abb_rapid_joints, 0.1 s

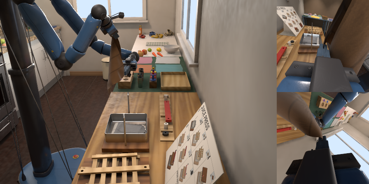R joints 1 18 128 53 -114 -169, 494 -61 453, 25 72 -64, -50 67 56, 2. L joints -8 29 45 81 -92 -106, 534 -73 235, -21 -97 -14, -98 21 0, 2. Torso joints 842. Base. Camera 662 -1465 709, -3 92 -40, 100 2 -3
T_ROB_R: MoveAbsJ [1.1,18.4,127.7,52.7,-113.5,-168.8], vmax, fine, tool0;
T_ROB_R: g_MoveTo 1.9;
T_ROB_L: MoveAbsJ [-8.2,29.3,45.3,80.9,-91.7,-105.9], vmax, fine, tool0;
T_ROB_L: g_MoveTo 1.9;
Set_torso [842.2];
Set_base [0.0,0.0,0.0];

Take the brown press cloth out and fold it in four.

T_ROB_R: MoveAbsJ [1.2,18.3,127.7,52.7,-113.5,-168.9], vmax, fine, tool0;
T_ROB_R: g_MoveTo 0.0;
T_ROB_L: g_MoveTo 0.0;
Set_base [0.0,0.2,0.0];
